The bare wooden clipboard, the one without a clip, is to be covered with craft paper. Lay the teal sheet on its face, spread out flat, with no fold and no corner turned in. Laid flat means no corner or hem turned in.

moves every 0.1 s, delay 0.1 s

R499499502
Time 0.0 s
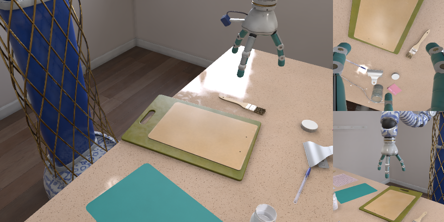C538 R561596436500600500557500582142t500418647i571541647m429541647e498510449

R500498501
R499499500500501500500
R498501498499502500500
R496504496499504500500e499507497
R494506493499506501500
R492509491499508501500
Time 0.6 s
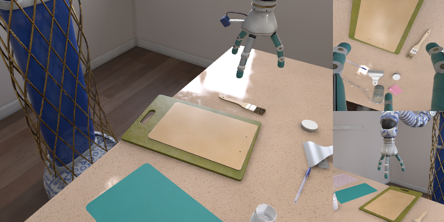C538 R561597435500600500559500581142t500418647i571541647m429541647e497511449

R491510489498510501500
R489511487498512501500
R487513485498514501500
R484515483498516501500
R483517481497518501500
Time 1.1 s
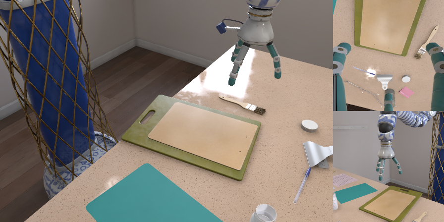C538 R557601430498600498570503571142t500418647i571541647m429541647e496511447

R483516480497519501500
R480517480497521501500
R480516478497523500500
R479516477497524500500
R477516478497525500500
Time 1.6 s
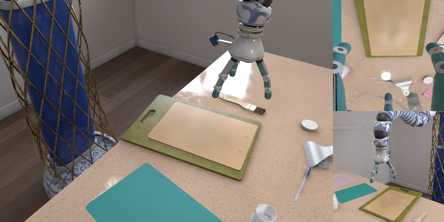C538 R550609420496600495588506548142t500418647i571541647m429541647e495510443

R477516479497526499500e468544474
R474515478497528499500
R473514477498531498500
R470513476498535497500
R469512477498536497500
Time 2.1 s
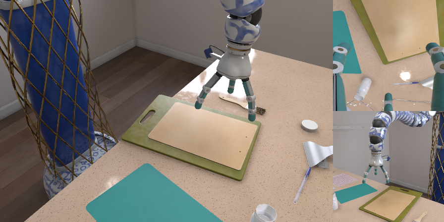C538 R541616410494600493599507514142t500418647i571541647m429541647e488516436

R471510478498533497500
R472508479499532497500
R470506477499532497500
R471506480500532497500e459527473
R471505482500532498500
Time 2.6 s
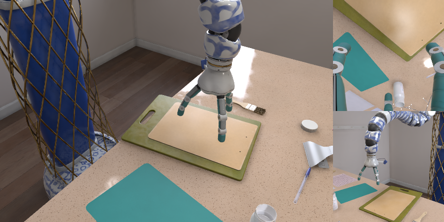C538 R528621400496600494594502465142t500418647i571541647m429541647e481513429

R470503482500533497500
R468500483500535496500
R469500483500533496500
R472501485501529497500
R472502486502528498500
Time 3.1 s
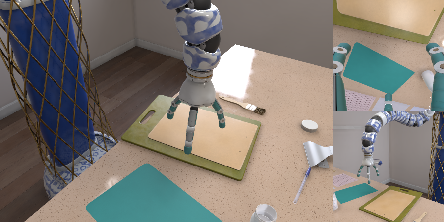C538 R516623392497600495569498427142t500418647i571541647m429541647e468516422

R473500486502526498500
R476499488501523498500
R477500491501521499500
R480500493501518499500
R483499494501516499500
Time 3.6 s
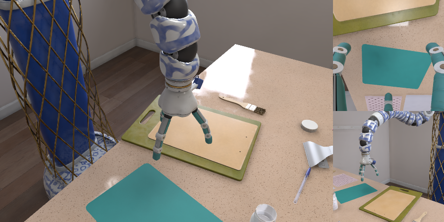C538 R505624386499600498537499407142t500418647i571541647m429541647e461513418

R485499496501513499500e443557480
R488500498501511500500
R491498497501509499500
R493492493e466630528
Re506648563
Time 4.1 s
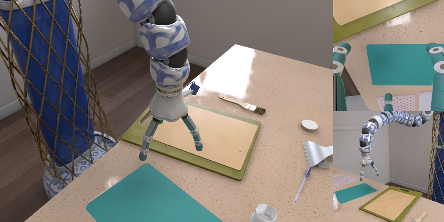C538 R500626386498600501524501403142t500418647i571541647m429541647e451521414

hold
hold
R469502484
hold
hold
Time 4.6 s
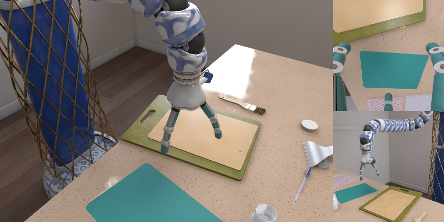C538 R513620388503600497534496406142t500418647i571541647m429541647e451536418

hold
R438523489
hold
hold
hold
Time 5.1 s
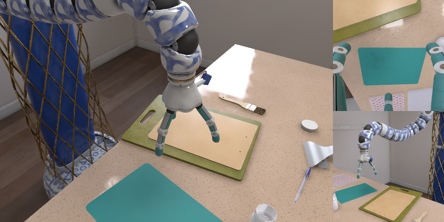C538 R507620383504600497526496403142t500418647i571541647m429541647e452552426

hold
hold
hold
hold
hold
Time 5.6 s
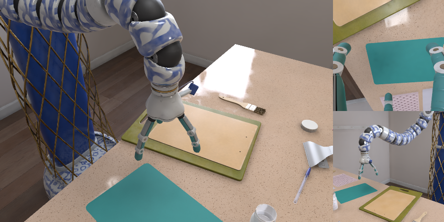C538 R499624384500600500517500402142t500418647i571541647m429541647e452558430

R493510496500505500500t500511500i491495500m509495500
R487520491500509500500t500512500i490494500m510494500
R482528486500512500500t500511500i490494500m510494500
R481528486499512500500t500507499i491495499m509495499
R481527486499512500500t500506500i491495500m509495500
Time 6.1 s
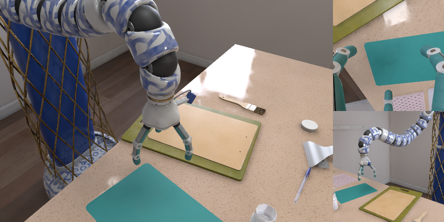C538 R496629381500600501510501400125t500430647i561535647m439535647e451563429

R482526488499512500500t500505500i491495500m509495500
R482525488499512500500t500506500i490494500m510494500
R482525488499511500500t500507500i490494500m510494500
R484523488499511500500t500508500i490494500m510494500e486511488
R485522489500510500500t500508500i490494500m510494500e482506484
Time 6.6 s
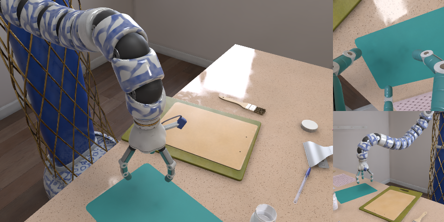C538 R488641375500600500492500400098t500439647i547527647m453527647e448572428

R485521488500510500500t500508500i490494500m510494500e483506483
R486520491500509500500t500508500i490494500m510494500e488510488
R487519492499508500500t500508500i490494500m510494500e490511492
R488517492499508500500t500511500i495497500m505497500e491511494
R491511494t500512500i495497500m505497500e495509494
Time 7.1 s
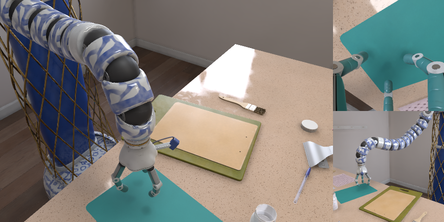C538 R482650370499600500478500402068t500451647i533519647m467519647e442575423

Rt500512500e497505498
Rt500503499i494497498m506497498
Rt500510497i485491494m515491494
Rt500503499i497498499m503498499
R499499501t500510499i492496498m508496498
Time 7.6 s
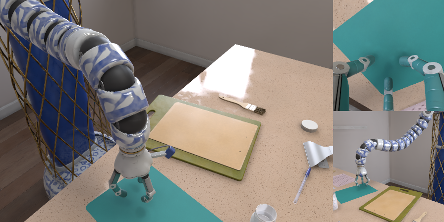C538 R480654368499600500474500403046t500464646i525514645m475514645e441577422

Rt500499502i508505503m492505503
hold
R499498502
Ri504502501
hold
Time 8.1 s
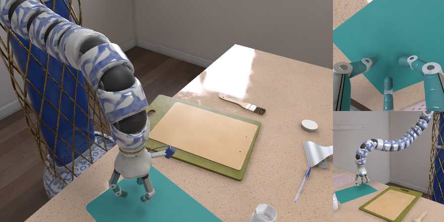C538 R480654368499600500474500403047t500468647i527516646m473515646e441577422

R500498502
hold
hold
R500506500
R500513499
R500518498
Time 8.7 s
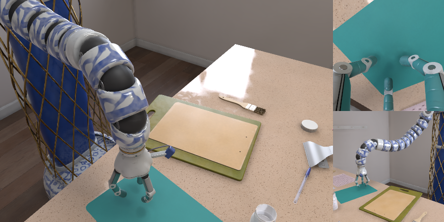C538 R480655368499600500474499403049t500467647i528516647m472516646e441578422

R500518500
R500516502
R501512503
R500507502
hold
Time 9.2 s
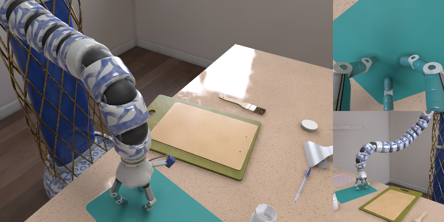C538 R480661367499600500474500403049t500467647i528516646m472516646e440580420

hold
R494502503500499500500
R488502505500498500500
R481502508500497500500e494509515
R477501510500496500500m498500501
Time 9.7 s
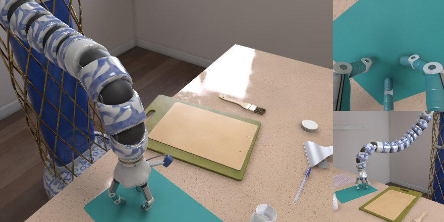C538 R478661368500600500475500403049t500467647i528516646m473517646e439581421

R472501511500495501500t500499500
R468501513500494501500
R463501515500493501500i500501501m497500501
R459501516500493501500m496500501
R457501516500492501500
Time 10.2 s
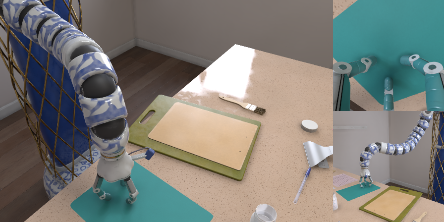C538 R467661373501600500484500401049t500467647i529517647m473516646e439586432

R457502517500492501500i499500500
R458502516500492502500m496501501e497507523
R461502516501493502500e497506519
R465502515501493502500i498499499e496505514
R468502513501494502500m496501501e496507512
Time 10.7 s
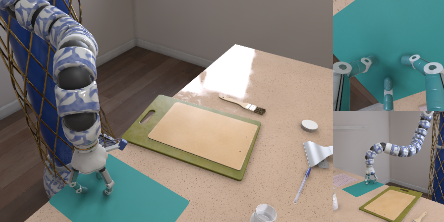C538 R450661379501600499495499400050t500467646i530518647m472516646e438590444

R472502511501495501500i498498499
R476501510501496501500m495502501
R484501507
Ri500499500
Ri501500500
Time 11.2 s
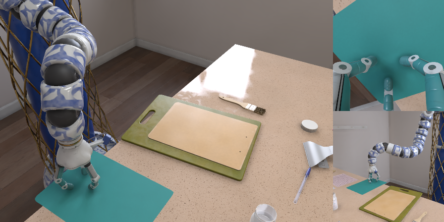C538 R440661382500600500501499400049t500467646i528516646m472516646e436592448

hold
Ri501500501m495502502
hold
R499497502500500499500t500499501
R499490502500500497500
R498485502499500493500
R497483503497500486500t500501500m500500499
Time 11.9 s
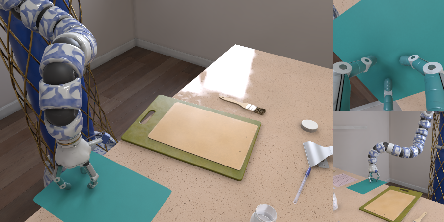C538 R440660382502600500501500400053t500466647i529516647m468518648e436592449

R495487505496501481500m503499499
R492491506495502478500
R489494507493502478500e478508515
R488495509491502478500m502499500e478511520
R485496510489502479500e477515524
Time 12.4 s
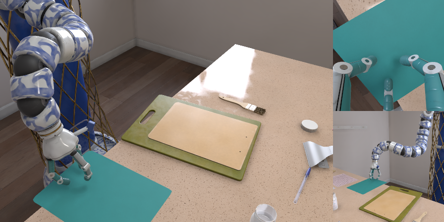C538 R438655384530595492498492400051t500467647i529516647m470517647e431591453

R483498513488502480500e476519527
R479500514487503481500e472526530
R476502517486503482500e470531535
R471504520485504484500e472528537
R467507523485504486500e473528538
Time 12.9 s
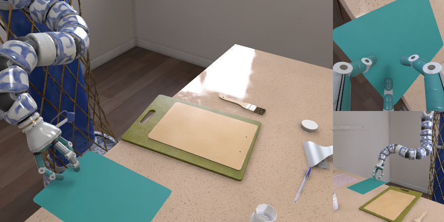C538 R431655388554580474490476404050t500467647i529516647m472516647e421599465

R467512522486504488500e475528535
R473522520489503491500
R481527514492502494500
R494528506
R502523501
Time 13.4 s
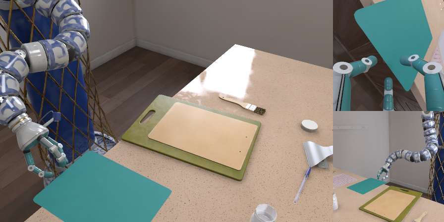C538 R419662395564565459481461410050t500467647i529516647m472516647e411610479

R504513500500500499500
hold
R500500501
hold
hold
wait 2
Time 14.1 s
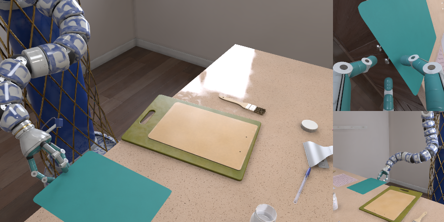C538 R420667395564564458480461410050t500467647i529516647m472516647e411613479

hold
R501499501
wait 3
R506500496t500506500i495497500m505497500
R511500492500499500500t500513500i489494500m511494500
R515500489t500513500i489494500m511493500
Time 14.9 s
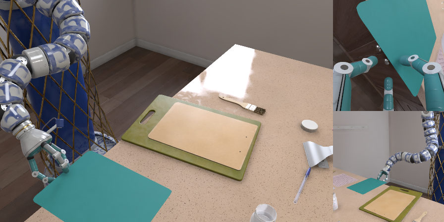C538 R421667394564564458480461410045t500470647i527515647m473515647e411613479

R516500489t500514499i488494499m512493499
R515500490500499500500t500503499i495498499m504497499
R514499491t500505498i493496497m507496497
R509497494t500505498i494496497m506497497
hold
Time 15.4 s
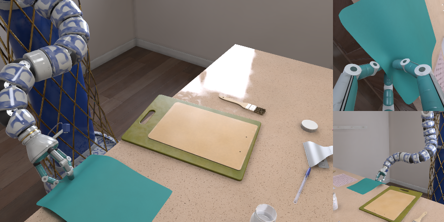C538 R428667390565564460482462409016t500484646i514508645m486508646e413613476

R501496500
R500496501
R500495501
R500495501
R500495501
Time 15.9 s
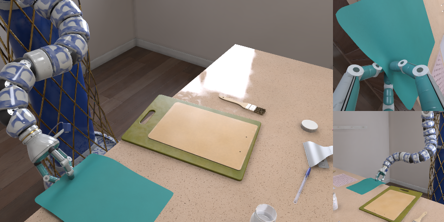C538 R428666389565564460482462409007t500488645i510506644m490506644e413612476

R500496501
R500496501
R499496501
R499496501
R500495501
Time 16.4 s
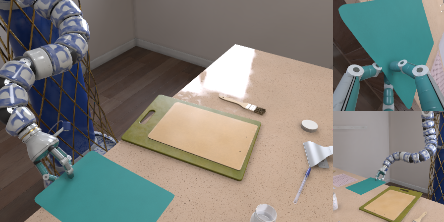C538 R428664389565564460482462409007t500489645i510506644m490506644e414612476

R500495501
R501495501
R503491500
R505485498e501497500
R507480497e498500500
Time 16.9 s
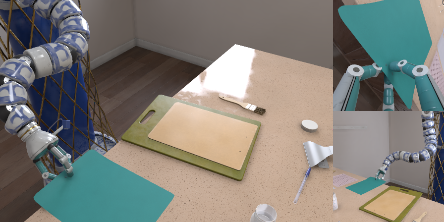C538 R429662389565564460482462409007t500489645i510506644m490506644e414611476

R509478496
R510477496
R510477496
R510475496
R509475495
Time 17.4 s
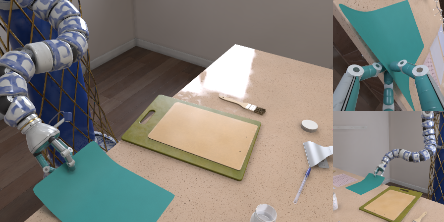C538 R433653387565565460482462409007t500489645i510506644m490506644e414609475

R506481496
hold
hold
hold
hold
R508487497
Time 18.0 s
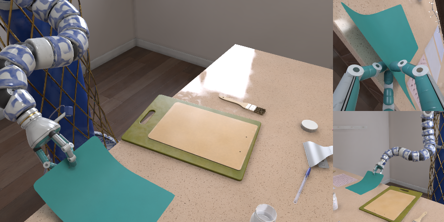C538 R435648385565564460482462409007t500489645i510506644m490506644e416606474

R516475492
R525463487
R530457484
R535452482
R538446479
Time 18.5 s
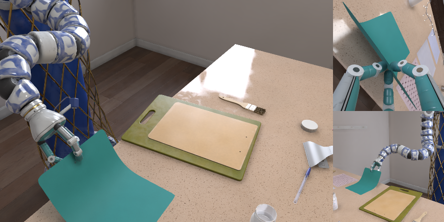C538 R443636380565565460482462409007t500489645i510506644m490506644e420601471

R541444477
R543441475
R545441475e526463473
R546440474e526461472
R546443475e525461473
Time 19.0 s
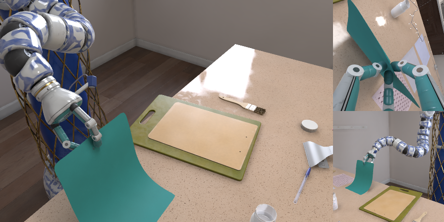C538 R461612369565565460482462409007t500489645i510506644m490506644e429588460

R544444474e518470470
R541449476e513476469
R538453479e511477471
R528461487e509480480
R520469496
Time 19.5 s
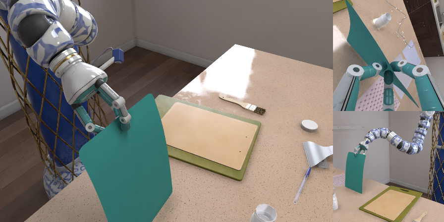C538 R479591358564565460482462409007t500489645i510506644m490506644e438575447

R519481505
R523490510499499499500
R531496514
R538499517
R546499521499499500500
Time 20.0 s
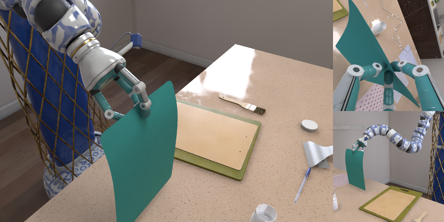C538 R489585360565564460483462409007t500489645i510506644m490506644e442570447

R552498525499498500500
R558498530e524503520
R562499535500498499500
R565500540
R567500543500498499500
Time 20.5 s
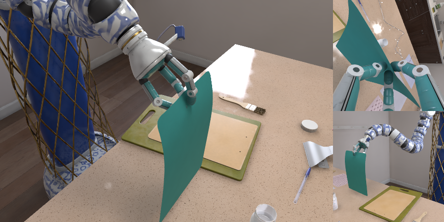C538 R512585371566565462485462409007t500489645i510506644m490506644e452570455

R567499547
R566499549499498500500
R564499552499498499500
R561499552499498499500
R556499551500498499500
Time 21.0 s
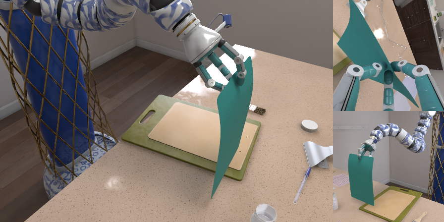C538 R541585390567565463487461409007t500489645i510506644m490506644e464569468

R552498550
R545498546500498500500
R539499543
R532500537
R526500531499499499500
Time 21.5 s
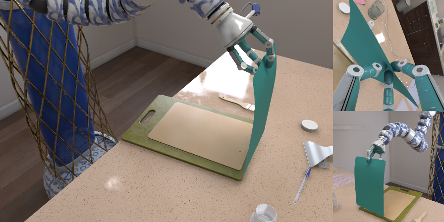C538 R561585409567565465489462408007t500489645i510506644m490506644e472567478

R518502522
R512506516500499499500
R506506510
Re503507499
hold
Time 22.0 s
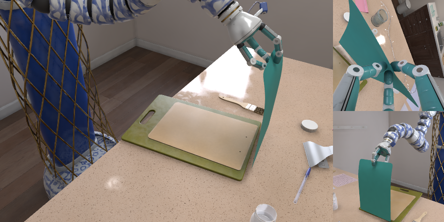C538 R568587417568564465490461408007t500489645i510506644m490506644e475568483

hold
hold
hold
hold
hold
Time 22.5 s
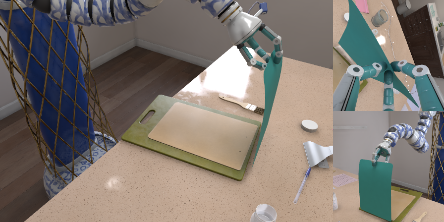C538 R568587417568564465490462408007t500489645i510506644m490506644e475570483

hold
hold
hold
hold
hold
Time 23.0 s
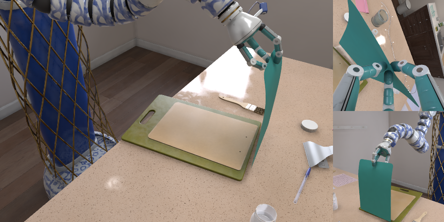C538 R568587417568564465490461408007t500489645i510506644m490506644e475570483

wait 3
R486501508
R472504515
R460509521
R456515525
R453519525
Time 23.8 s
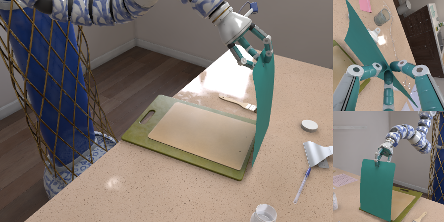C538 R561589421569564466490462408007t500489645i510506644m490506644e472572490

R451525527
R449530528
R448534529
R448539528e466524542
R451544527
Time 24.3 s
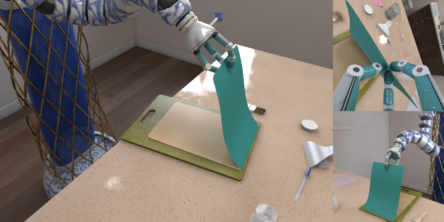C538 R540599431569563466490462408007t500489645i510506644m490506644e461581508

R454549524
R458552523
R461553520
R465556520
R469555518
